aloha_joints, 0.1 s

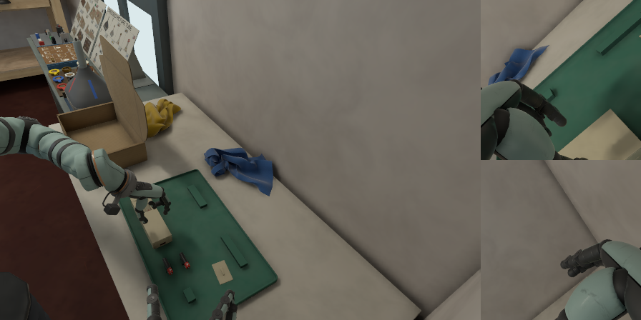R joints 18 -7 -3 139 49 -84 91, 455 -60 290, 33 93 -15, 94 -33 -1, 81, tips 13 -10 103, 18 89 104, 3 90 105. L joints 14 57 -24 134 53 -101 103, 410 272 67, 4 -10 -99, -95 -31 0, 26, tips 13 -12 104, 13 -65 105, 6 -36 62. Torso joints 235. Base. Camera 440 -245 678, 25 72 -64, 96 -27 7
[0.253, 1.001, -0.416, 2.338, 0.933, -1.762, 1.804, 0.32, 0.013, -0.012, 0.104, 0.013, -0.065, 0.105, 0.006, -0.036, 0.062, 0.309, -0.119, -0.044, 2.427, 0.858, -1.472, 1.591, 1.00, 0.013, -0.010, 0.103, 0.018, 0.089, 0.104, 0.003, 0.090, 0.105, 0.235, 0.000, 0.000, 0.000]

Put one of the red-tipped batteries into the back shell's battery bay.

[0.286, 0.904, -0.430, 2.271, 0.864, -1.563, 1.770, 0.19, 0.013, -0.021, 0.104, 0.013, -0.060, 0.105, 0.006, -0.036, 0.061, 0.305, -0.119, -0.045, 2.425, 0.858, -1.467, 1.587, 1.00, 0.013, -0.010, 0.103, 0.018, 0.089, 0.104, 0.003, 0.090, 0.105, 0.236, 0.000, 0.000, 0.000]
